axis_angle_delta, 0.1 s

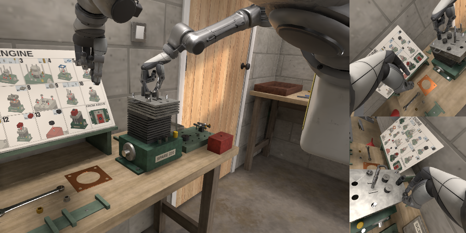R 696 -72 255, -1 0 -100, 72 69 -1, 4, tips 16 37 133, 17 67 135, 7 48 68, -11 46 61. L 595 214 332, 0 -1 -100, -96 26 0, 11, tips 15 -31 134, 17 -70 135, 7 -47 80, -11 -43 71. Base. Camera 42 512 422, 64 -71 -29, -73 -68 6

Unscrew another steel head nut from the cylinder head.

right position: 0.0 0.1 -0.1; rotation: 0.00 -0.01 -1.00 23.1; gripper: 0.3; thumb: 0.0 0.1 0.0; index: 0.0 -0.1 0.0; middle: 0.0 -0.1 0.0; ring: 0.0 0.0 0.0
left position: 0.0 0.0 0.0; gripper: 1.0; thumb: 0.0 0.0 0.0; index: 0.0 0.0 0.0; middle: 0.0 0.0 0.0; ring: 0.0 0.0 0.0
base: 0.0 0.0 0.0
